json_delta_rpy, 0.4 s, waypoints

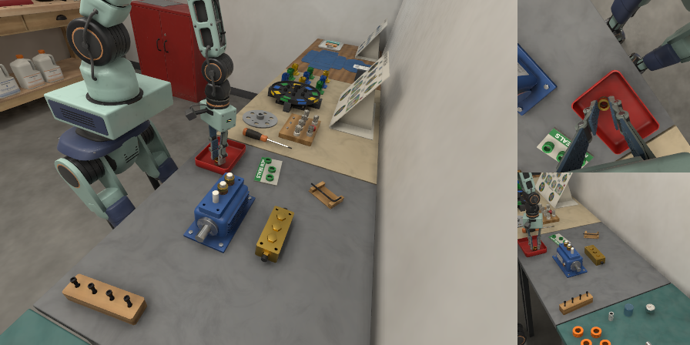R 327 71 37, 0 0 -100, -92 38 0, 23. Base. Camera 651 -516 541, -22 73 -64, 92 37 10

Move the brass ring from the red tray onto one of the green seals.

{"arm": {"position": {"x": 7.0, "y": 1.0, "z": 27.0}, "rotation": {"roll": 0.0, "pitch": -0.1, "yaw": 1.0}, "grip": 0.13}, "base": {"forward": -0.1, "left": 0.0, "turn_left": 0.0}}
